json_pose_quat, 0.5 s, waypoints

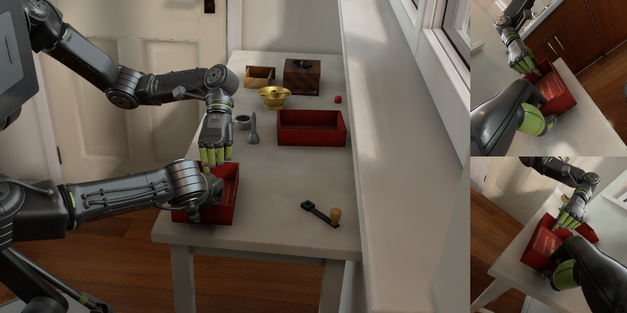R 499 -47 23, 2 20 -98, -2 98 20, 0, tips 15 41 122, 16 57 124, 7 45 63, -10 43 56, -22 42 51. L 488 122 19, 3 -19 -98, -5 98 -20, 0, tips 17 -37 123, 17 -53 124, 7 -46 60, -10 -43 56, -22 -42 51. Base. Camera 719 -895 663, -14 85 -50, 99 17 0
{"right": {"position": [0.499, -0.047, 0.023], "rotation": [0.009, -0.010, 0.995, 0.102], "gripper": 0.000, "thumb": [0.015, 0.041, 0.122], "index": [0.016, 0.057, 0.124], "middle": [0.007, 0.045, 0.063], "ring": [-0.010, 0.043, 0.056], "little": [-0.022, 0.042, 0.051]}, "left": {"position": [0.488, 0.122, 0.019], "rotation": [0.011, -0.024, 0.995, -0.098], "gripper": 0.000, "thumb": [0.017, -0.037, 0.123], "index": [0.017, -0.053, 0.124], "middle": [0.007, -0.046, 0.060], "ring": [-0.010, -0.043, 0.056], "little": [-0.022, -0.042, 0.051]}, "base": [0.000, 0.000, 0.000]}

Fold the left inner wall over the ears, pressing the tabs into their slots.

{"right": {"position": [0.501, -0.047, 0.025], "rotation": [0.007, -0.010, 0.995, 0.103], "gripper": 0.016, "thumb": [0.015, 0.020, 0.124], "index": [0.015, 0.076, 0.125], "middle": [0.007, 0.044, 0.064], "ring": [-0.010, 0.042, 0.058], "little": [-0.022, 0.042, 0.053]}, "left": {"position": [0.488, 0.123, 0.018], "rotation": [0.002, -0.026, 0.995, -0.097], "gripper": 0.018, "thumb": [0.015, -0.018, 0.124], "index": [0.015, -0.073, 0.125], "middle": [0.007, -0.046, 0.064], "ring": [-0.010, -0.042, 0.060], "little": [-0.022, -0.042, 0.053]}}
